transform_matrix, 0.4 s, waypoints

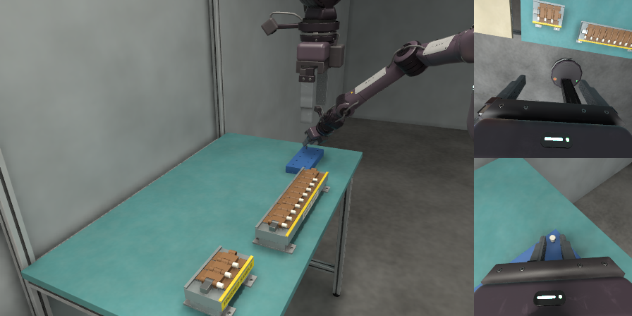R 637 -585 64, 56 -43 -71, -61 -80 0, 27. L 438 264 481, 0 0 -100, 0 -100 0, 110. Base. Camera 293 945 684, 38 -83 -41, -92 -40 -3
right matrix: 0.563 -0.605 0.562 0.637 -0.430 -0.796 -0.426 -0.585 0.706 -0.001 -0.709 0.064; gripper: 0.027
left matrix: 1.000 0.000 -0.002 0.438 0.000 -1.000 0.000 0.264 -0.002 0.000 -1.000 0.481; gripper: 0.110
base: 0.000 0.000 0.000

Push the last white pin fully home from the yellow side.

right matrix: 0.562 -0.605 0.564 0.638 -0.428 -0.796 -0.427 -0.585 0.707 -0.002 -0.707 0.060; gripper: 0.000
